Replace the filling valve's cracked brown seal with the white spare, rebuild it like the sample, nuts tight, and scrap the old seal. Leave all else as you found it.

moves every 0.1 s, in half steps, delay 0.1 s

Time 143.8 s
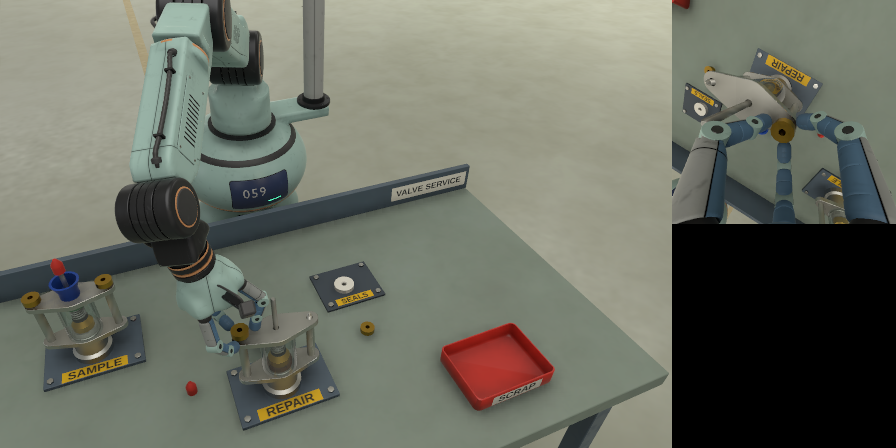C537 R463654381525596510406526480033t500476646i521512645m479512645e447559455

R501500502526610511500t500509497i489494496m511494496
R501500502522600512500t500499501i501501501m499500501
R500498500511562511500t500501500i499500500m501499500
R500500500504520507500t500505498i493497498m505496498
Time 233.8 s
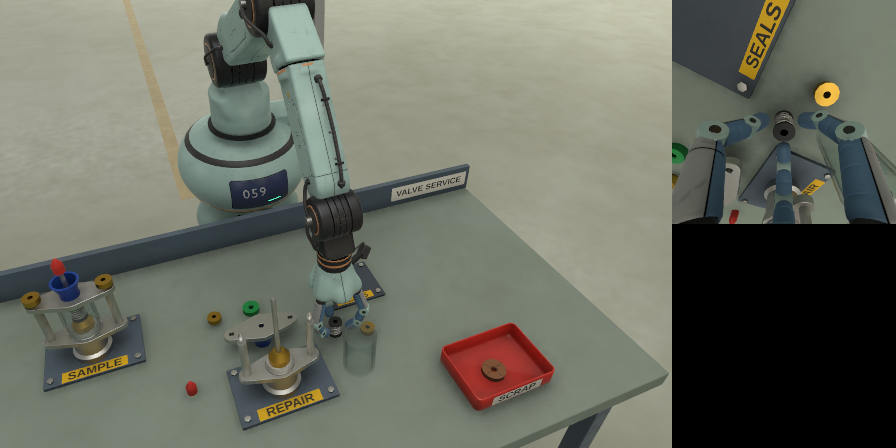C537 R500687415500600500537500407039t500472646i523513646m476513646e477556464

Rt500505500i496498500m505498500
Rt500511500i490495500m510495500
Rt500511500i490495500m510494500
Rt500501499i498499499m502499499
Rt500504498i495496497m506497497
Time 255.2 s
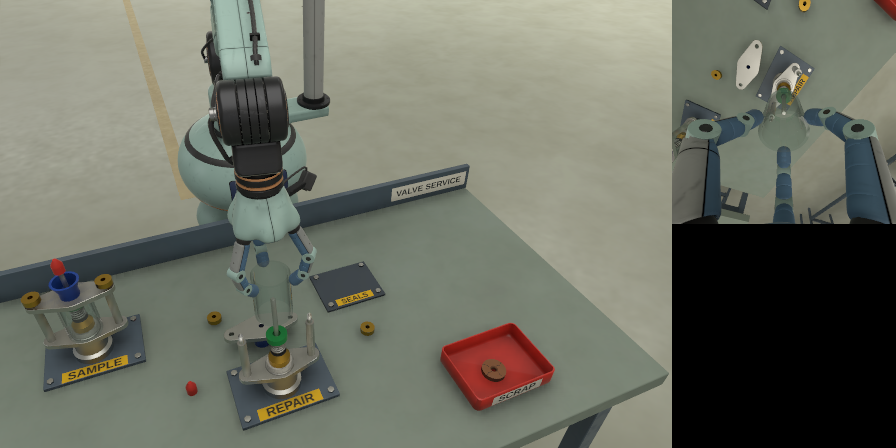C537 R476632386500600500537500407053t500465646i531517646m471517646e460543467

R502590499
R502582499
R500572500
R500552500
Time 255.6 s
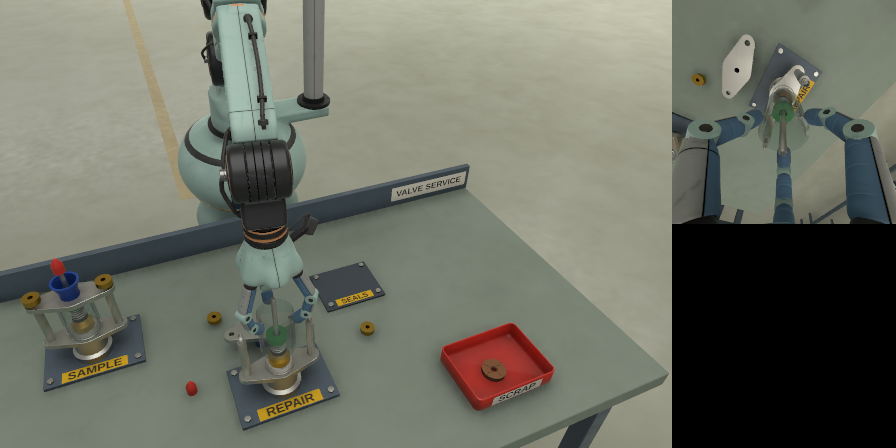C537 R477651386500600500537500407053t500465646i531517646m471517646e461550462

R500528500
R500512500
hold
hold
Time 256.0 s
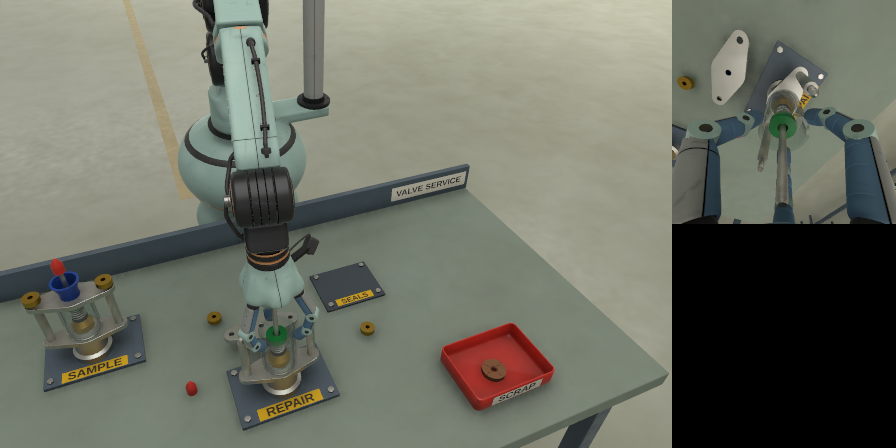C537 R477659386500600500537500407053t500465646i531517646m471517646e461553460

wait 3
R500502500
R500506500
R500510500
R500510500
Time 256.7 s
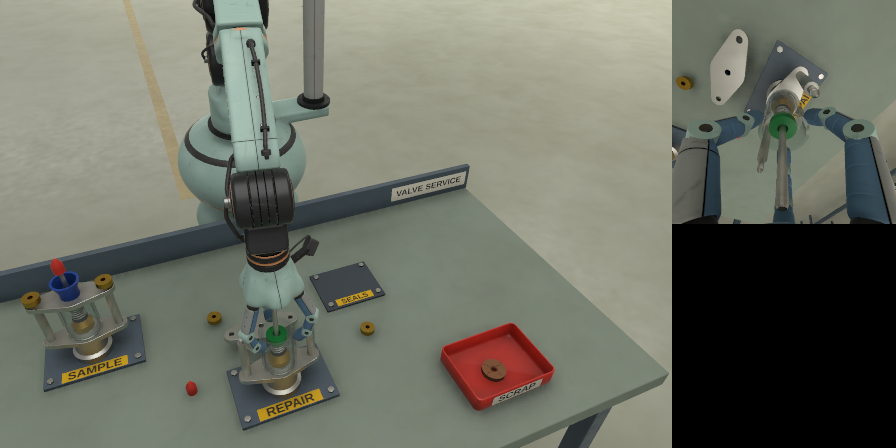C537 R477660386500600500537500407053t500465646i531517646m471517646e461554460

R500510500
R500508500
R500500500
Rm507495498
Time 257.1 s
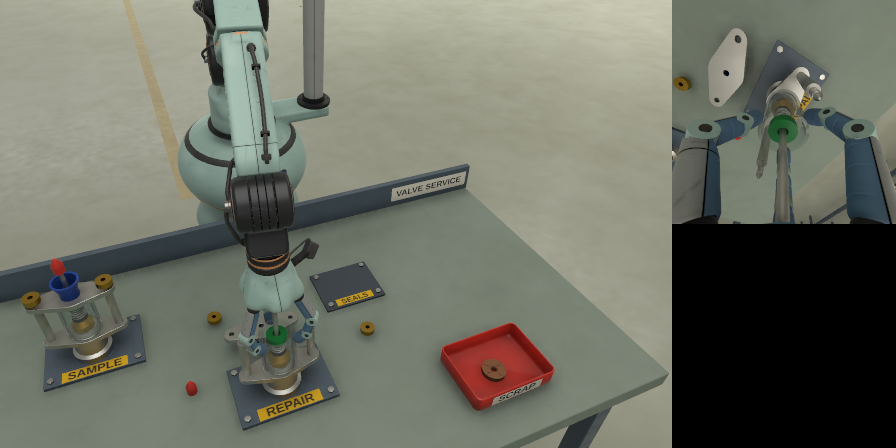C537 R477661386500600500537500407053t500465646i531516646m471516646e462554459

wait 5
Rt500506499i493496498m506497499
Rt500502500i498499500m502499500
Rt500499500i501500500m499500500
R500500500t500497500i503501500m497501500
Rt500495500i504502500m496502500
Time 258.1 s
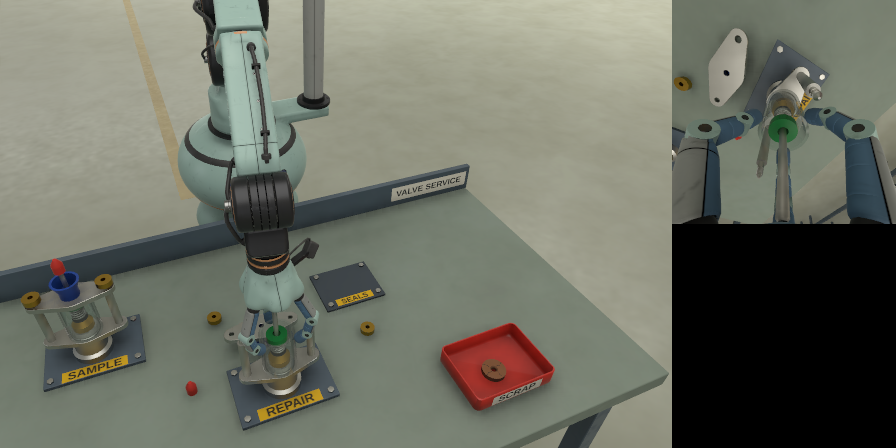C537 R477661386500600500537500407056t500463646i532517646m469517646e461554459

Rt500494500i505504500m494504500
Rt500496500
hold
hold
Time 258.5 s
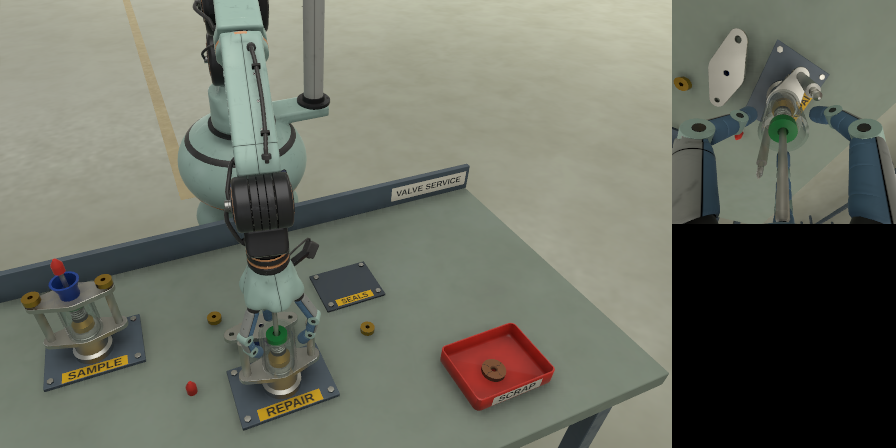C537 R477661386500600500537500407068t500457646i537521646m463520646e461554459

hold
R500478500m500501500
R500454500
R500434500
R500422500
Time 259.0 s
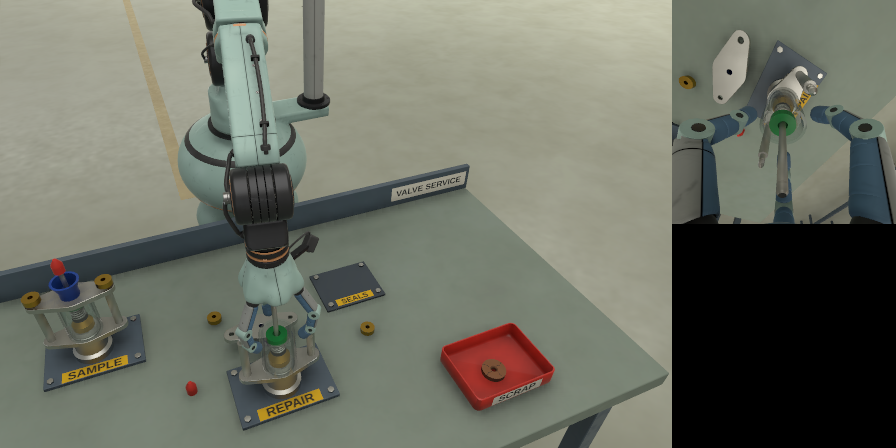C537 R477656386500600500537500407069t500457646i537521646m463521646e461552461

R500414500
R498418506t500497500i503502500m497502500
R488434528
R476454551t500496500i503502500m497502500
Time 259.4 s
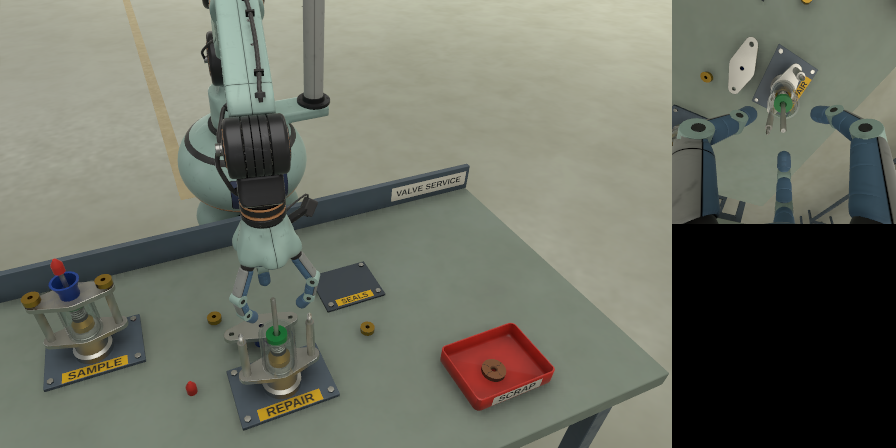C537 R477639386500600500537500407070t500457646i537521646m463522646e460545466

R470496566
R468536566t500497500i502501500m498501500
R475568553502500501500
R481584538t500498500i503502500m497501500
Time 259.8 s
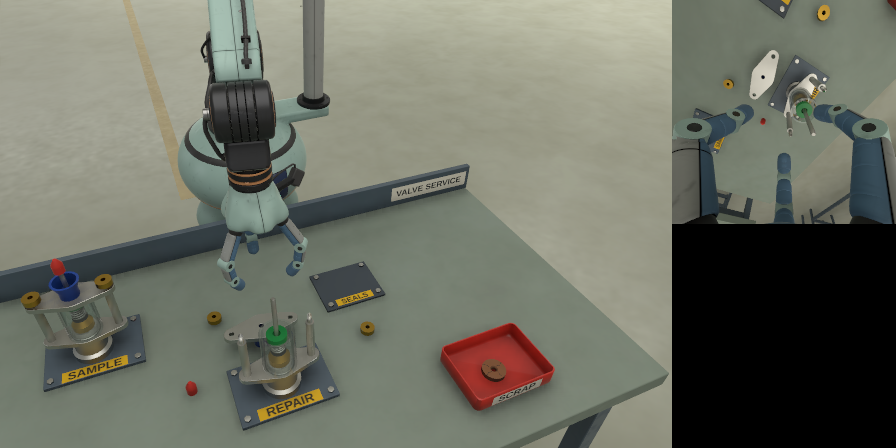C537 R471637399500600499537499407077t500453646i540523646m460523646e457534475

R486590529
R489592526t500498500m498501500
R490594522
R493590517
